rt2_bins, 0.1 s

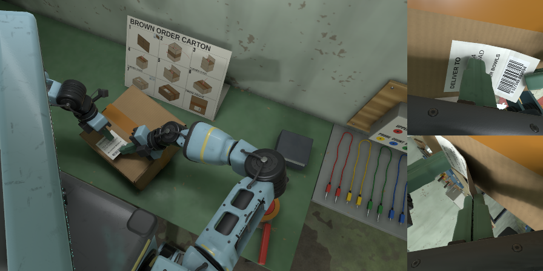R 302 115 164, -41 77 -49, -17 -59 -79, 0. L 326 195 149, -8 -33 -94, -24 -91 34, 0. Base. Camera 101 -272 1054, 37 17 -91, 42 -91 0

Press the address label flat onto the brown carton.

0 128 128 128 128 128 128 255 128 128 125 128 128 128 255 128 128 128
